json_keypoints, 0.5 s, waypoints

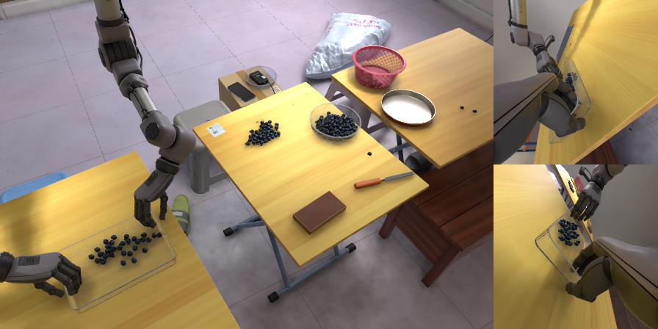R 524 -137 24, 43 19 -88, -3 98 20, 21, tips 15 29 124, 22 64 125, 5 65 125, -12 65 122, -32 64 109. L 444 116 24, 46 -10 -88, -3 99 -13, 21, tips 15 -29 124, 22 -65 125, 5 -65 125, -12 -64 122, -32 -64 109. Base. Camera 1064 37 905, -57 33 -75, 50 87 1
{"right": {"points": [472.0, -160.4, 129.5, 524.4, -157.4, 19.6, 523.1, -117.2, 27.8], "thumb": [14.9, 28.7, 124.0], "index": [22.0, 64.4, 124.8], "middle": [5.0, 64.9, 125.2], "ring": [-12.4, 64.7, 121.5], "little": [-31.5, 63.6, 109.3]}, "left": {"points": [389.1, 128.1, 129.8, 443.5, 136.0, 21.2, 444.6, 95.8, 26.5], "thumb": [15.1, -29.1, 124.1], "index": [22.0, -64.5, 125.2], "middle": [5.0, -64.7, 125.4], "ring": [-12.3, -64.5, 121.5], "little": [-31.5, -63.7, 109.3]}, "base": [0.0, 0.0, 0.000]}

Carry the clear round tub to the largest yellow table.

{"right": {"points": [457.7, -154.9, 205.0, 509.5, -153.1, 94.5, 508.1, -109.1, 103.7], "thumb": [14.8, 26.7, 124.0], "index": [22.0, 66.5, 124.8], "middle": [5.0, 67.0, 125.2], "ring": [-12.4, 66.9, 121.5], "little": [-32.9, 68.1, 109.3]}, "left": {"points": [384.2, 126.3, 203.8, 438.0, 133.8, 94.4, 438.9, 89.6, 101.0], "thumb": [15.1, -27.0, 124.0], "index": [22.0, -66.7, 125.2], "middle": [5.0, -66.9, 125.5], "ring": [-12.3, -67.6, 121.5], "little": [-32.9, -68.1, 109.3]}, "base": [0.0, 0.1, 0.000]}
